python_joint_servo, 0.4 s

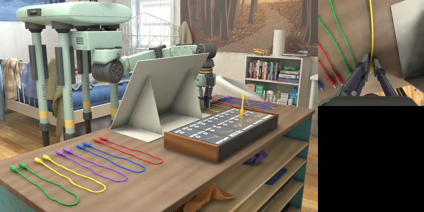R joints -96 97 82 114 -100 -95 0, 574 277 19, 0 0 -100, -32 -95 0, 12. Torso joints 599. Base. Camera 1338 -927 368, -64 73 -24, 76 65 0
arm.servo_j([-1.674, 1.697, 1.423, 1.984, -1.745, -1.658, -0.001])
arm.gripper.move(0.012)
torso.move(0.599)
base.move(0.000, 0.000, 0.000)

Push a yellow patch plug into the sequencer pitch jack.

arm.servo_j([-1.672, 1.715, 1.391, 1.972, -1.774, -1.682, -0.007])
arm.gripper.move(0.010)
